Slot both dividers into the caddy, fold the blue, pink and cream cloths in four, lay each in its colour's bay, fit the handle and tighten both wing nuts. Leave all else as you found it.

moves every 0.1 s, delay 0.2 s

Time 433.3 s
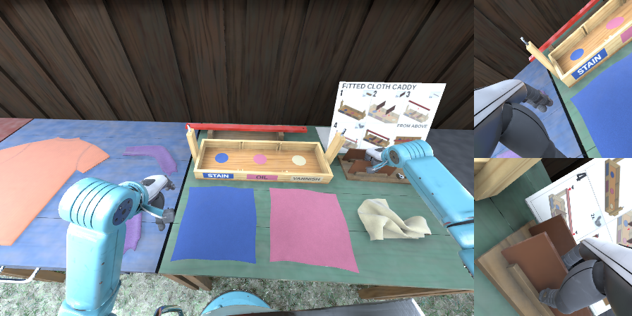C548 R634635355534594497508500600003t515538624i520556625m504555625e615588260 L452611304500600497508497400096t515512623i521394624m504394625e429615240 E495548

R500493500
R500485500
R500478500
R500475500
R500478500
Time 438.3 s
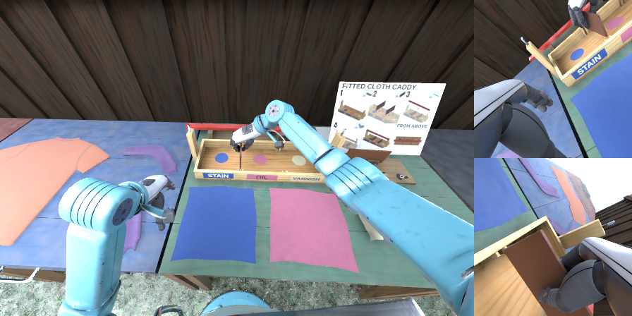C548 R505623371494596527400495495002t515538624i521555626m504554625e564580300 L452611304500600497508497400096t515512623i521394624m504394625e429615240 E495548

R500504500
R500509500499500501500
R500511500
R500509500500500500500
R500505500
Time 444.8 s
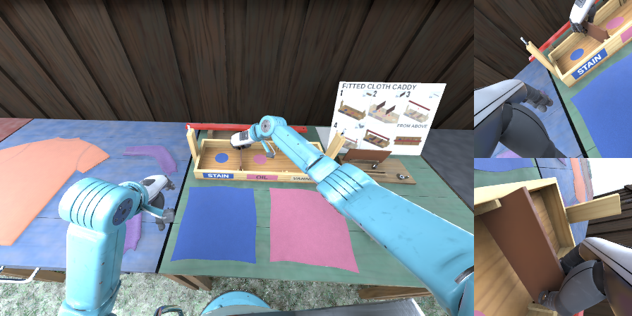C548 R505632383502587550400500504002t515536624i521552625m504553625e560583298 L452611304500600497508497400096t515512623i521394624m504394625e429615240 E495548

hold
hold
Rm500495497
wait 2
R500502500499500499500
R500504500498500499500
R500506500497500499500
R500507501497500500500
R500509501497500500500
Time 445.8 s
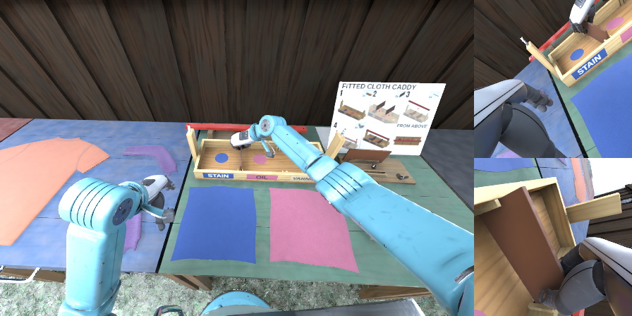C548 R505632383503587549400501505001t515536624i521552625m504552624e559582299 L452611304500600497508497400096t515512623i521394624m504394625e429615240 E495548

R500510500497500499500
R500509500m500497499
hold
Rt502518494i499490496
hold
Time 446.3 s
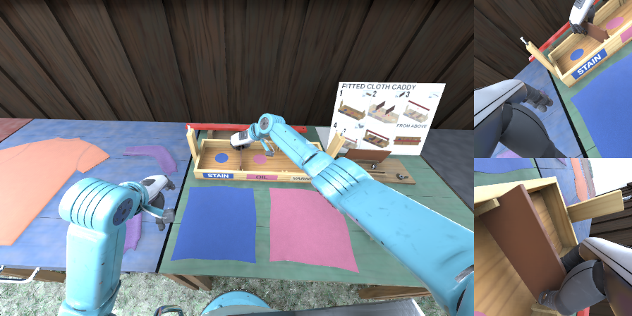C548 R504633384503589545400501504001t514535624i521551625m504552623e556580300 L452611304500600497508497400096t515512623i521394624m504394625e429615240 E495548

Rt503521491i498488494m501496498
Rt505531485i497481490m501493497
Rt505532484i498480489m501492496
Rt506533484i499479489
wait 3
R500508500
R500511500
R501514499
R501515499
R501515499
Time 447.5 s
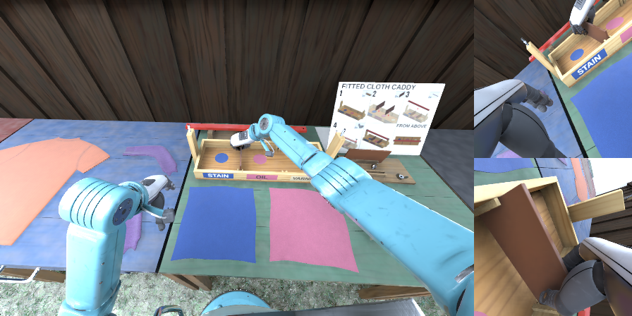C548 R504634384503589546400501505000t514536624i520550624m505551624e556580300 L452611305500600497508497400096t515512623i521394624m504394625e429615241 E495548

hold
R501514499
hold
hold
R501509499
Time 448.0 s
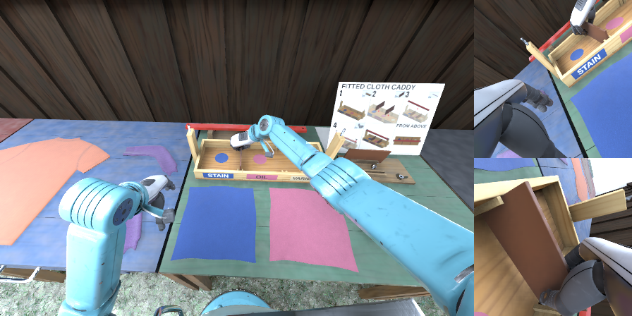C548 R504635384503589546400501505000t513536624i520550624m505551623e556580300 L452611305500600497508497400096t515512623i521394624m504394625e429615241 E495548

R501506499
R501503499
R501501499t504525490i499484493m500494497
R500501499t501509498i500494498m500498499
R500501499t500499500i500500499m500500499
Rt500499500i499501500m500501500
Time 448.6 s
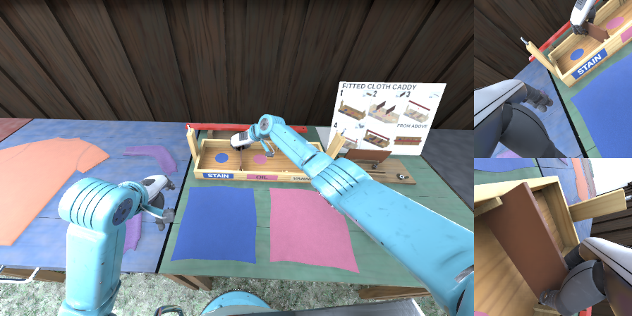C548 R505634383503589545400501505000t514536624i521551625m506551624e556580300 L452611304500600497508497400096t515512623i521394624m504394625e429615240 E495548

Rt500499500i499502500m500502500
Rt500498500i500502500m500502500
Rt501495499i500508499m500507500
Rt501493500i501512500m499510501
Rt501496500m499509501
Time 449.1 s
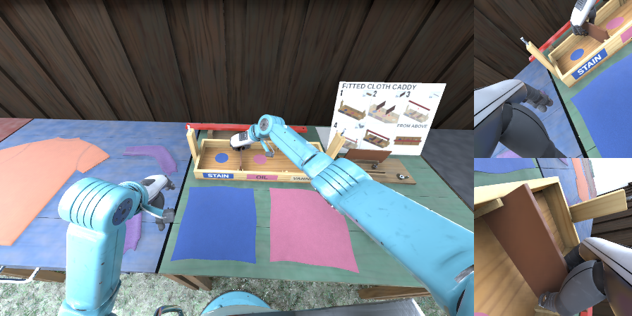C548 R505635383503589545400502504005t513533624i520553625m506554624e556580300 L452611304500600497508497400096t515512623i521394624m504394625e429615240 E495548

Rt501499500m499506501
R500498500
R500492500
R500484500
R500475501
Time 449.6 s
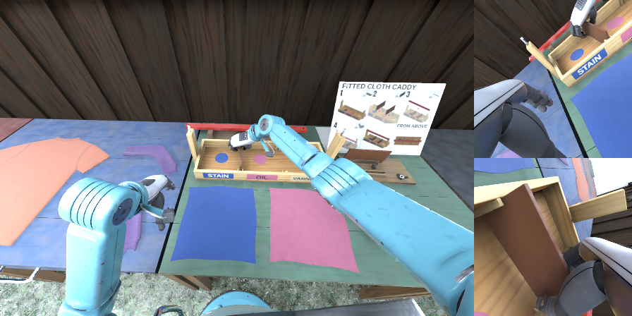C548 R505634383503589545400501504022t514528624i521565625m505564625e557580300 L452611304500600497508497400096t515512623i521394624m504394625e429615240 E495548

R500470501t501502500i500498500m500498500
R500468500499501501500t501504500i500496500m500496500
R500470500498505502500
R499480502495513504500t500503500i500496500m500496500
R499493504492521506500t500503500i500496500m500496500
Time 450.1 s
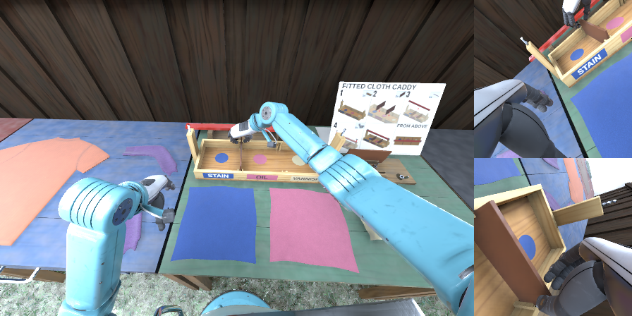C548 R505621383503589545400501505018t515530624i521564625m504563625e561578301 L452611304500600497508497400096t515512623i521394624m504394625e429615240 E495548

R499501505491526508500i500496500m500496500
R500502505491529509500t500503500i500496500m500496500
R500502505491529510500t500503500i500496500m500496500
R499502505490528509500i500495500m500496500
R500503505490527509500t500503500i500495500m500496500
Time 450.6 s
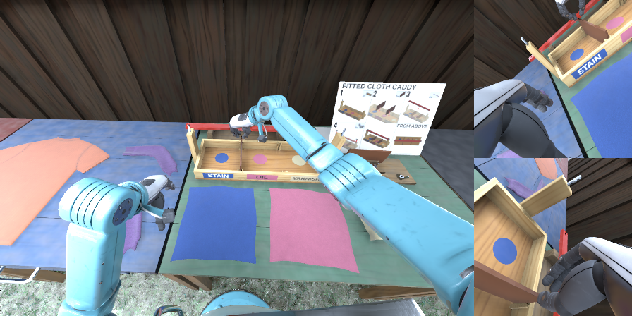C548 R505617385507595530410493543008t516534624i521558625m505557625e560578301 L452611304500600497508497400096t515512623i521394624m504394625e429615240 E495548

R500502505492526508500t500503500i500495500m500496500
R500502503494520506500t499503500
R500501502496513504500t499503500
R500501501498506502500t500504500
R500500501499502500500
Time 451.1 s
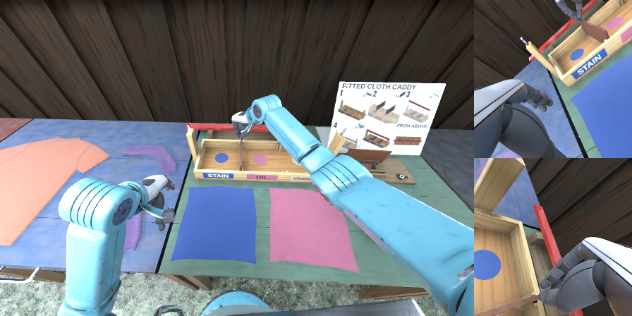C548 R504618386502599512440491579000t515538624i521551626m505551625e555578300 L452611304500600497508497400096t515512623i521394624m504394625e429615240 E495548

R500500500i500497499m500499500
Rt501505498i499495498m500498499
R500501500t500503499i500496499
R499503501m500499500
R498506501i500497499
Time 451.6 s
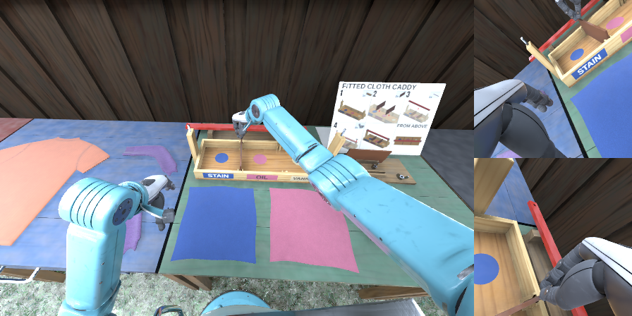C548 R504618387501599510445492583000t515541624i521550625m505550625e554578301 L452611304500600497508497400096t515512623i521394624m504394625e429615240 E495548

R498507500
R499507500t501504499
R500506500t501504499
R500506500
R500507500
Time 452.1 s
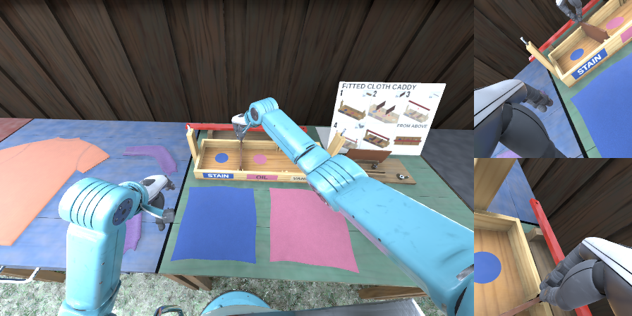C548 R504621387501599510445492583000t515540625i521549625m504549625e553578300 L452611304500600497508497400096t515512623i521394624m504394625e429615240 E495548

R500507500
R501510500t502513495i499494497m500497498
R501512500t503523490i498487494m500493496
R502514500t504529485i498484491m500491495
R502516501t505530484i499484490
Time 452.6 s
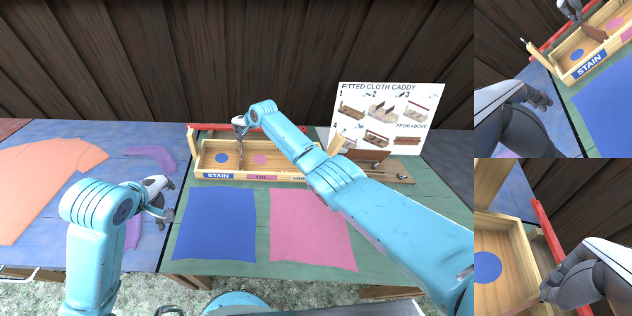C548 R503622387500599511445491583000t514540624i521548625m504548624e553578301 L452611305500600497508497400096t515512623i521394624m504394625e429615241 E495548

Rt505528485
Rt505527485i499481489m502494497
Rt505527485i499479489
hold
Ri499478489
hold
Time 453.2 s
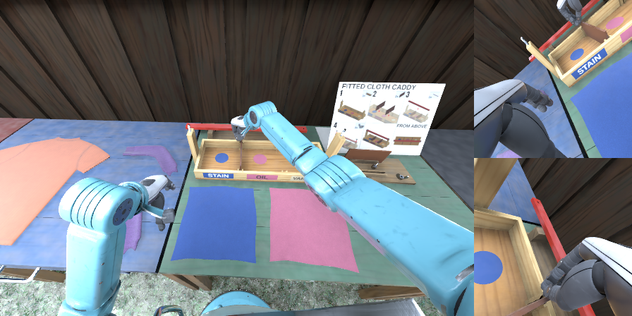C548 R503623388500599511445491583000t514546622i521550625m504545622e552578301 L452611304500600497508497400096t515512623i521394624m504394625e429615240 E495548

R503512498t505527486
R504514498
R504516498
R505518498t505527485i498478488
R505519497
R505519497
hold
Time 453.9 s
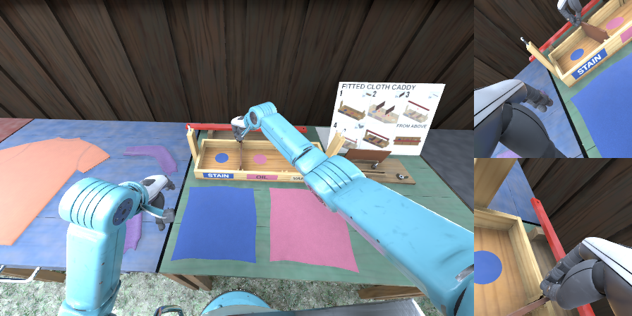C548 R503624388500599512444490583000t514546622i521550625m504545621e552579301 L452611305500600497508497400096t515512623i521394624m504394625e429615241 E495548

hold
R505512497
R506504497
R506494496498499499500
R508486495500497499500t505526486i498478489
R511480490503490497500t504516492i499486493m501500499
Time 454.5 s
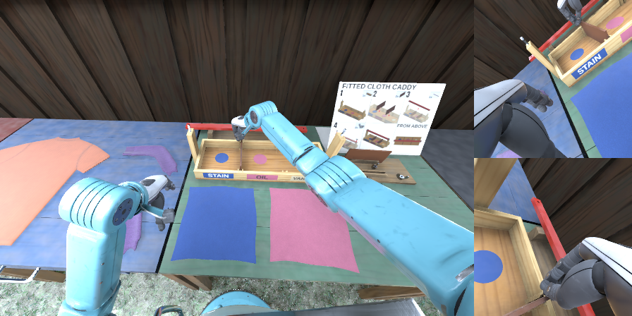C548 R504623387501599511444492583000t514547622i521550625m504546622e553579300 L452611304500600497508497400096t515512623i521394624m504394625e429615240 E495548

R516481483505482493500t502496499i500506500m500510501e531506497
R521483478506476491500t501482502i499514500m499519503
R524485476507472490500t500480503i497517502m500516503
R524486476507472490500i499511500m500512502
R522487477506474491500i499505500
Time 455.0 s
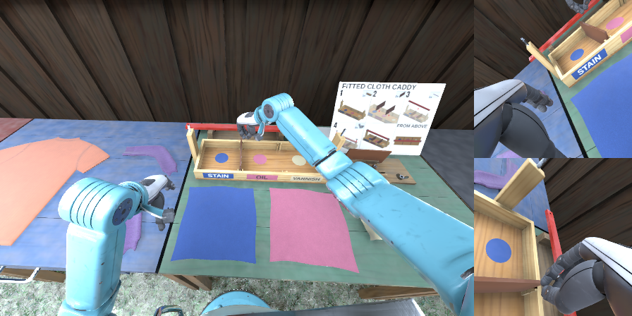C548 R512614379507598520423493563005t516538622i522559625m504559625e565582299 L452611304500600497508497400096t515512623i521394624m504394625e429615240 E495548

R518490482504480493500
R512493488503487495500
R506497494501493497500
hold
hold
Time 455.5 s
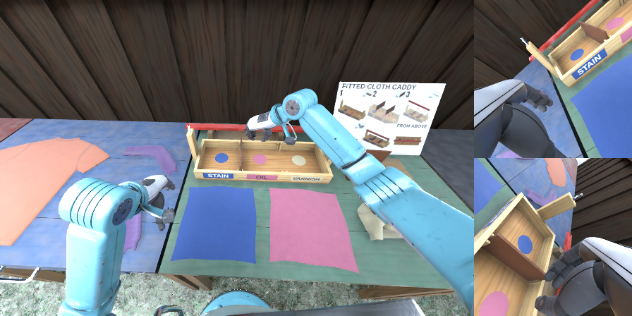C548 R521608371510594533405500531024t516527624i521566626m504567626e580582295 L452611304500600497508497400096t515512623i521394624m504394625e429615240 E495548

hold
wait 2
B499498502
B496492508
B492484517
B487475526
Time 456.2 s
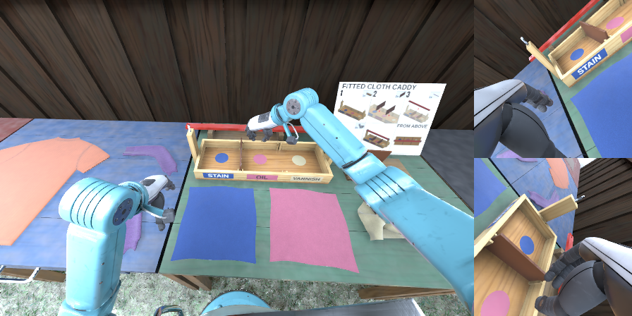C548 R522608370511594532405501530024t516527624i521566626m504567626e581582295 L452611304500600497508497400096t515512623i521394624m504394625e429615240 E495548

B484467535
B481460542
B478455548
B476449554
B474445559
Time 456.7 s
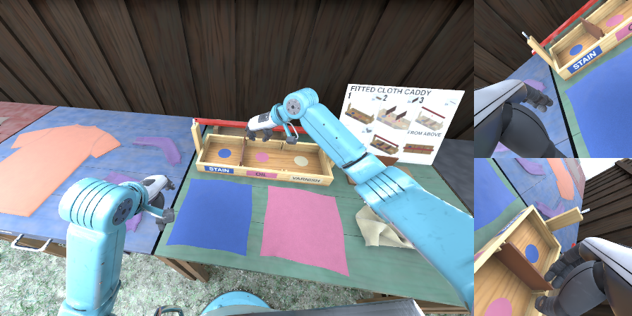C548 R522608371511594532405501530024t516527624i521566626m504567626e581582295 L453611304501600497508497400096t515512623i521394624m504394625e429615240 E495548

B473442562
B473440564
B473439564
B473439564
B473441562
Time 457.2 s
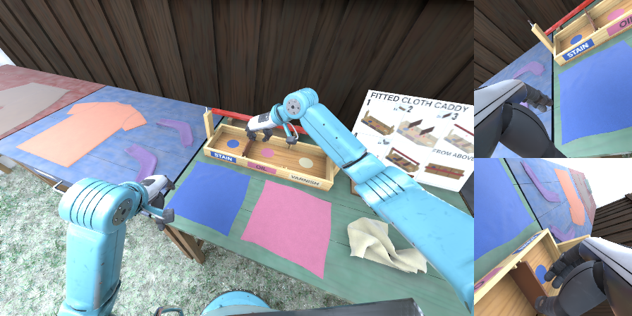C548 R522608371511594532405501530024t516527624i521566626m504567626e581582296 L452611304501600497508497400096t515512623i521394624m504394625e429615240 E495548

B474444559
B476449555
B479454549
B481460542
B484467535
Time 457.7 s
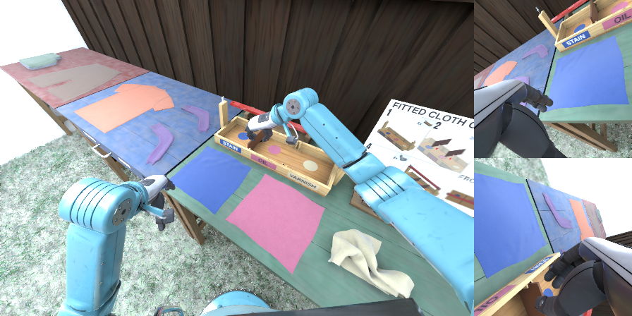C548 R521608371511594532405501530024t516527624i521566626m504567626e580582296 L452611304500600497508497400096t515512623i521394624m504394625e429615240 E495548

B487475528
B491483519
B496491510
hold
hold
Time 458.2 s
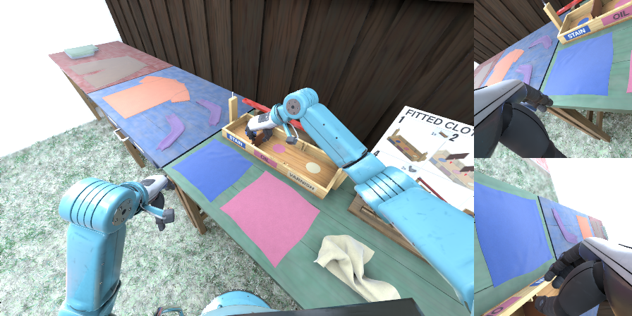C548 R521608371511594532405500530024t516527624i521566626m504567626e580582296 L452611304500600497508497400096t515512623i521394624m504394625e429615240 E495548

hold
hold
hold
hold
R507501494500498500500
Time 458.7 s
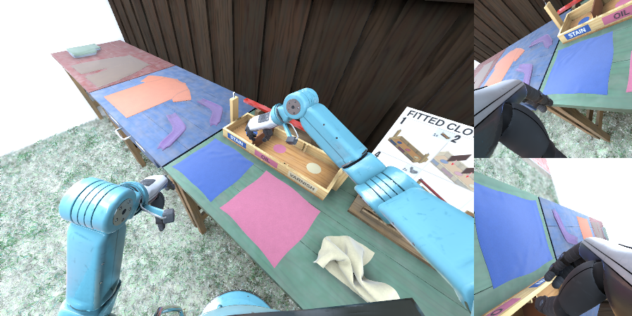C548 R521608371511594532405500530024t516527624i521566626m504567626e580582296 L452611304500600497508497400096t515512623i521394624m504394625e429615240 E495548

R517502486500495500500
R529503476500491500500
R538504469500487500500
R545506464500485500500
R548506463499485500500
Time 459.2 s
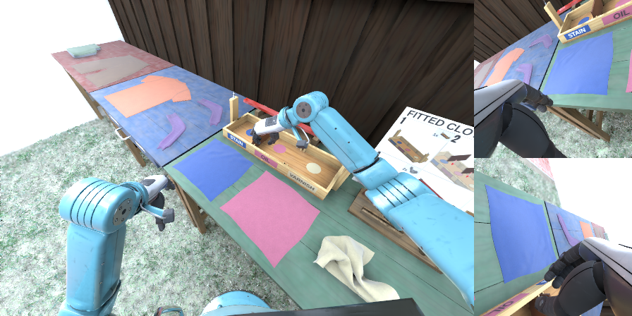C548 R526609367509594533403500525024t515527624i521566626m504567626e588584291 L452611304500600497508497400096t515512623i521394624m504394625e429615240 E495548

R550506463499484500500
R551505465499484500500
R553505467499484500500
R554506469499484500500
R555506471499484500500
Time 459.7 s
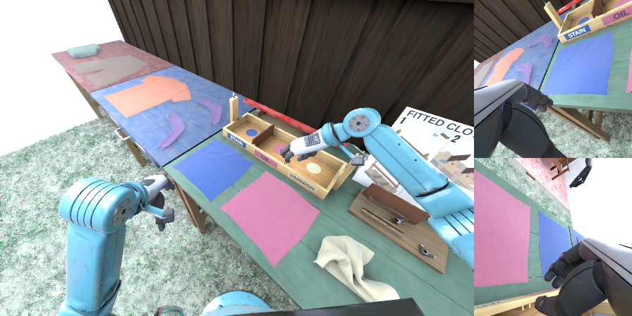C548 R553612346499594535400501496024t515527624i521566626m504567626e611582274 L452611304500600497508497400096t515512623i521394624m504394625e429615240 E495548

R557506473499484500500
R558506476500484500500
R558506478500485500500
R559505480499485500500
R560505482499485500500
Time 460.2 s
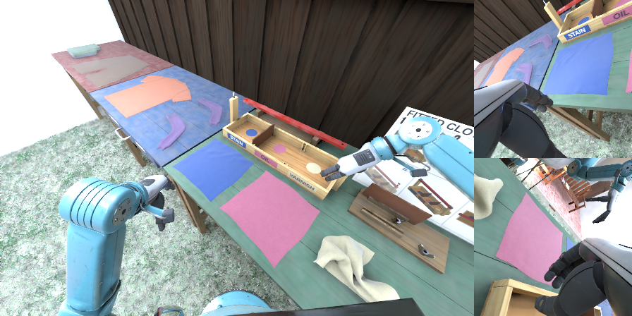C548 R582615331489594533406501467024t515527624i521566626m504567626e625573259 L452611304500600497508497400096t515512623i521394624m504394625e429615240 E495548

R561506484499485500500
R561506486500485500500
R558505488500486499500
R552505489499487499500
R539504492499490499500
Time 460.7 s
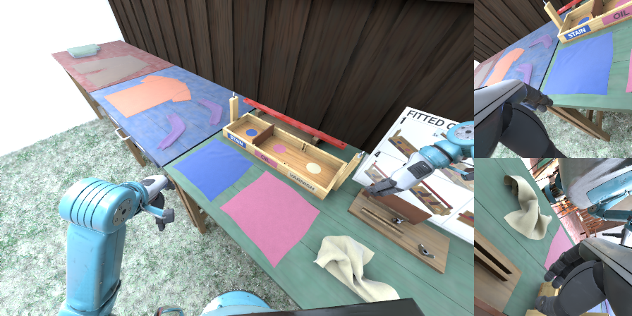C548 R610617322481594529417500445024t515527624i521566626m504567626e628568257 L452611304500600497508497400096t515512623i521394624m504394625e429615240 E495548

R526503495499493499500e496491515
R514502497
R505500499500499499500
hold
R500500500
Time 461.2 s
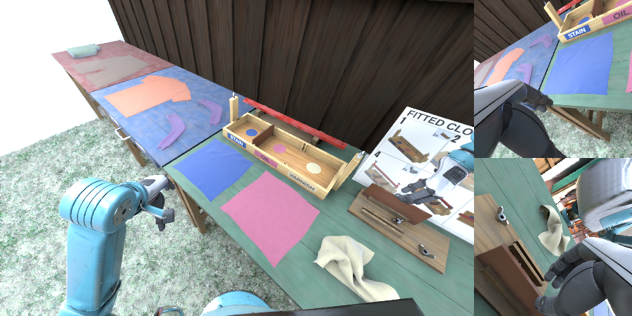C548 R631619317476594525428500430024t515527624i521566626m504567626e626565265 L452611304500600497508497400096t515512623i521394624m504394625e429615240 E495548

hold
hold
hold
R499501501
hold
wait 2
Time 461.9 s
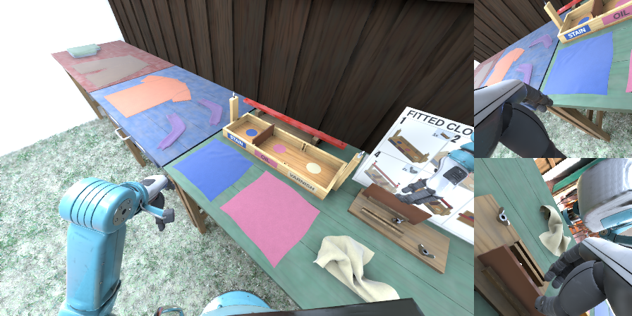C548 R631619318476594525428500430024t515527624i521566626m504567626e626565265 L452611304500600497508497400096t515512623i521394624m504394625e429615240 E495548

R500509499
R500519499
R500526499
R499528500
R500525500
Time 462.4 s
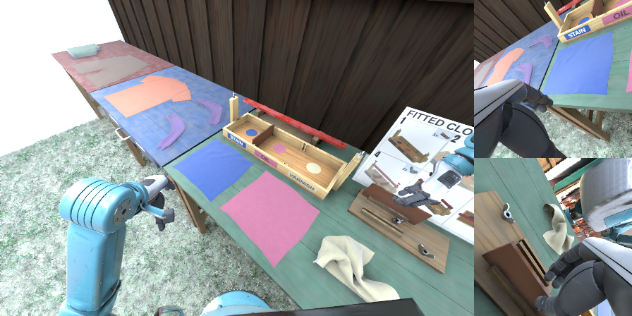C548 R631625317476594525428500430024t515527624i521566626m504567626e625567266 L452611304500600497508497400096t515512623i521394624m504394625e429615240 E495548

R500520500
R500512500
hold
hold
Rt500503500i500497500m500497500
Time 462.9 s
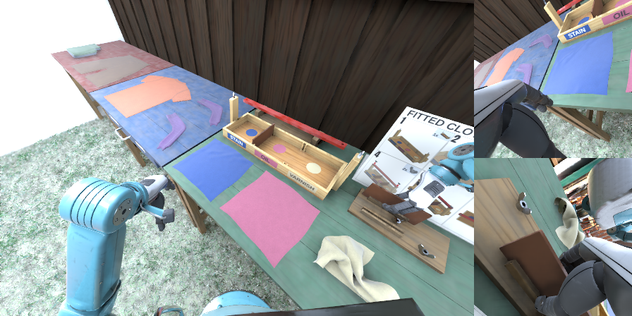C548 R631635317476594525428500430024t515527624i521566626m504567626e621571269 L452611304500600497508497400096t515512623i521394624m504394625e429615240 E495548

Rt500506500i500494500m500494500
hold
Rt500505500i500494500m500494500
Rt500504500i500494500m500494500
Rt499504500i500494500m500494500
Rt499504500i500494500m500494500
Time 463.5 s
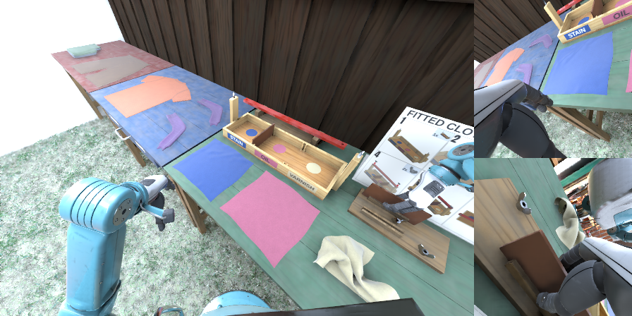C548 R631635317476594525428500430012t516533624i521560626m504561626e621571269 L452611304500600497508497400096t515512623i521394624m504394625e429615240 E495548

Rt500505500i500499499m500494499
Rt500501500i500496499m500498499
Rt501505498i500494498m500498498
Rt501507497i499492497
Rt501508498i499493498m501496499
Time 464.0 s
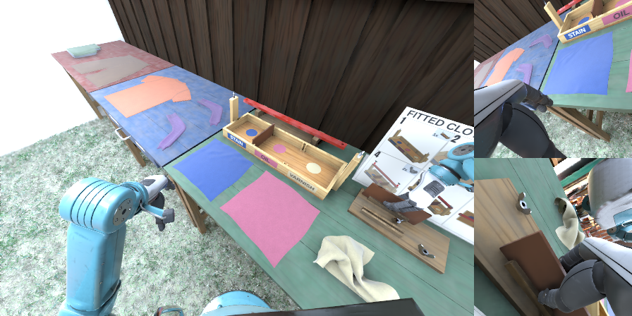C548 R631635317476594525428500430004t515536625i521557626m504554626e622571269 L452611304500600497508497400096t515512623i521394624m504394625e429615240 E495548

Rm501496499
Rt501507498
Rm500496498
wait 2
R500494501
R500486501
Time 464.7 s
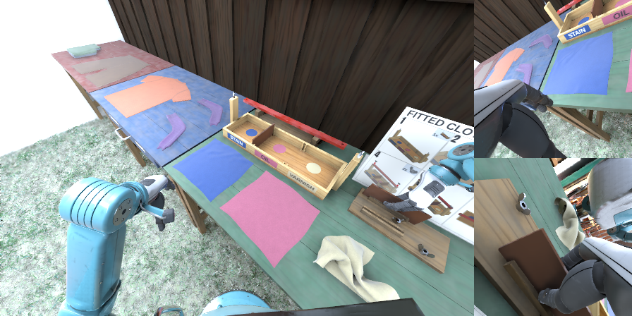C548 R631635317476594525428500430002t515537624i521554626m504554626e622571269 L452611304500600497508497400096t515512623i521394624m504394625e429615240 E495548

R500478500
R500475499
R501478499
R500484500
R500491500
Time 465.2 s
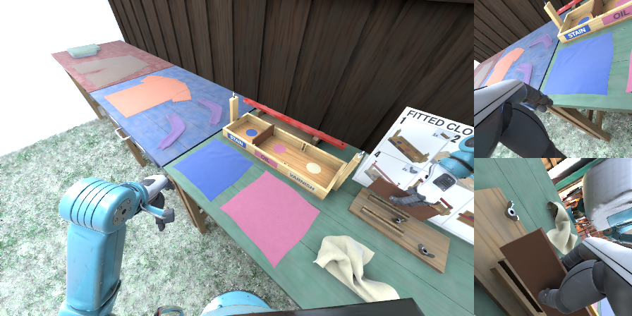C548 R631625317476594525428500430002t515537624i521554626m504554626e624568266 L452611304500600497508497400096t515512623i521394624m504394625e429615240 E495548

hold
R500500500
hold
R498500501t500509497
R491497502500503500500t501514496i500492497m500495498
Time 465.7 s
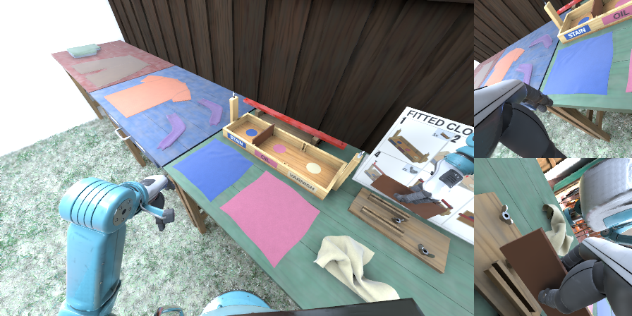C548 R631622317476594525428500430002t515537624i521554626m504554626e626567265 L452611304500600497508497400096t515512623i521394624m504394625e429615240 E495548

R481494505500506500500t501514495
R468489508500510500500i499491496
R456485511500514501500m501494497
R448482512499516502500e509492483
R444481513499517502500
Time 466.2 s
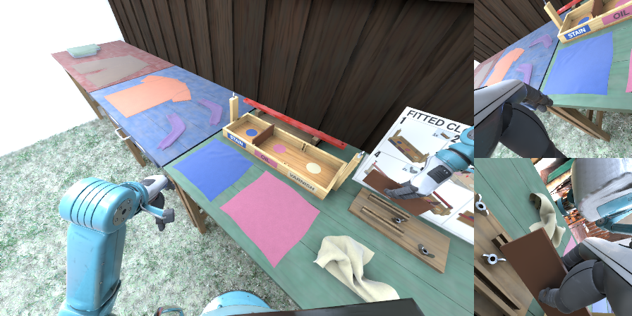C548 R621619320479594527421500439001t515538624i521554626m504554626e627567261 L452611304500600497508497400096t515512623i521394624m504394625e429615240 E495548

R443480513500517501500
R443480514500518502500t499513495i500489496m500497498
R443481516500518502500
R443482519500519502500t490514495
R444485524500521502500t486516495i499489496
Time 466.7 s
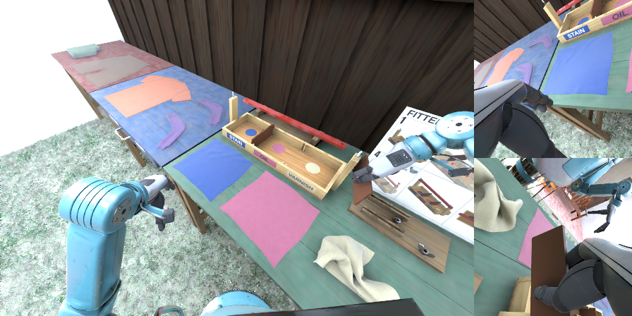C548 R595610326487594531407499464001t523537624i521556626m505549623e630564255 L452611304500600497508497400096t515512623i521394624m504394625e429615240 E495548

R447490531501524503500t490516495i499488496
R456498540501527503500
R466505548501530502500
R479513554501531502500
R490520556501530502500t496515495
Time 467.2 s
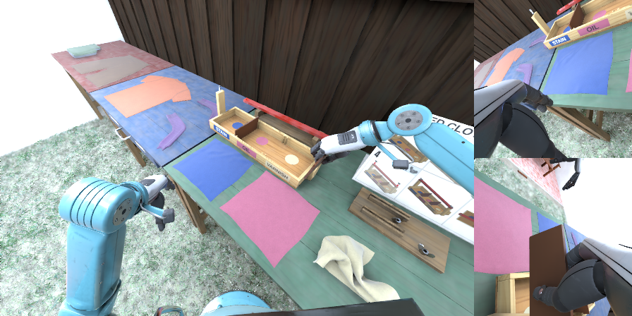C548 R566604344500594533401496511001t524536625i522555626m504549623e624572265 L452611304500600497508497400096t515512623i521394624m504394625e429615240 E495548

R497522554501528502500
R499522549501526502500
R500523536501519501500t500515495
R501524522501512500500
R502523511
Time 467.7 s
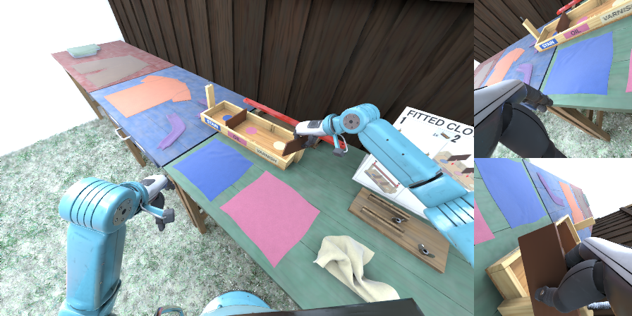C548 R562614370513595529419493559000t521536625i522554626m504549623e608581280 L452611304500600497508497400096t515512623i521394624m504394625e429615240 E495548

R502520505500502500500
R502513502t500515495
hold
hold
hold
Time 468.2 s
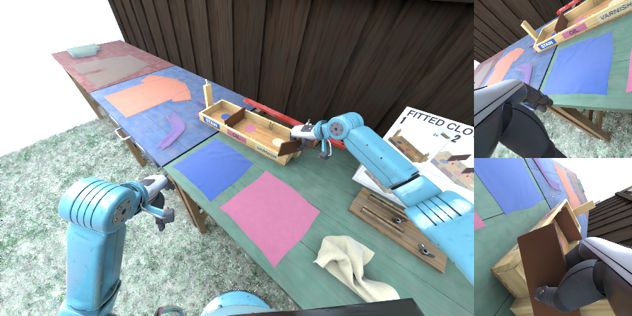C548 R562622375515595529424493565000t522536625i522554626m504549623e602584282 L452611304500600497508497400096t515512623i521394624m504394625e429615240 E495548

R503502494
R505501488
R506500484
R506499483
R504498483
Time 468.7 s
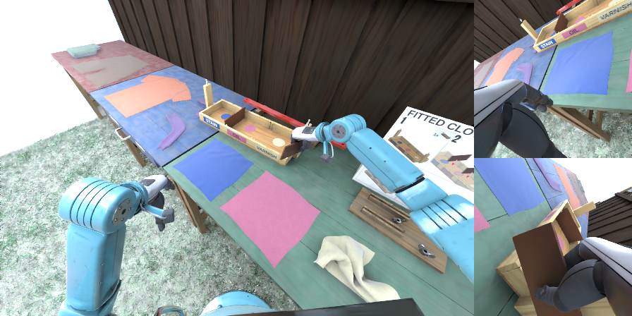C548 R563622372515595529424493565000t521537624i522554626m504550623e604584280 L452611304500600497508497400096t515512623i521394624m504394625e429615240 E495548

R502497483
R498495482
R493493479
R488490477t501514495i498488495m500497499
R485489475
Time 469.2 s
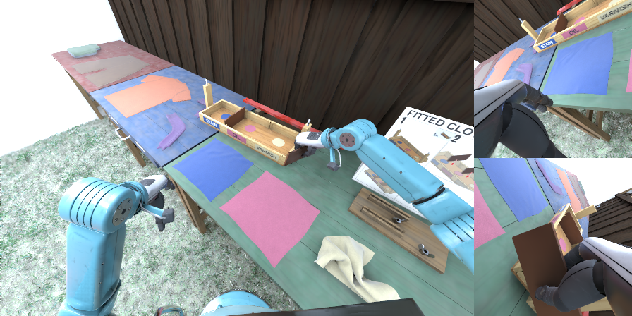C548 R564620364516595529424493565000t521537624i522554626m504550623e610584274 L452611304500600497508497400096t515512623i521394624m504394625e429615240 E495548

R483488475
R482489476
R485490481
R490493486
R495496492500500500500
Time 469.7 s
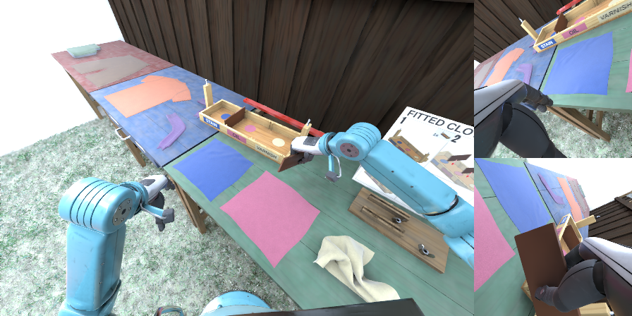C548 R555614350516594529424493565000t522537625i521554626m504549623e613584269 L452611304500600497508497400096t515512623i521394624m504394625e429615240 E495548

hold
hold
hold
R500496495
R501491489
R501487483i499490496
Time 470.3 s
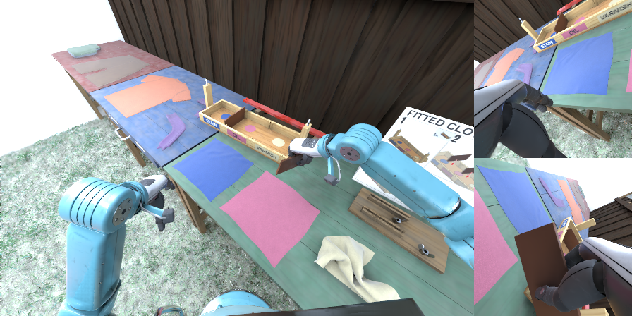C548 R553613347516594529424493565000t522537624i521554626m504549623e613584268 L452611304500600497508497400096t515512623i521394624m504394625e429615240 E495548

R502486480
R501488483
R501490487
R501495493
hold
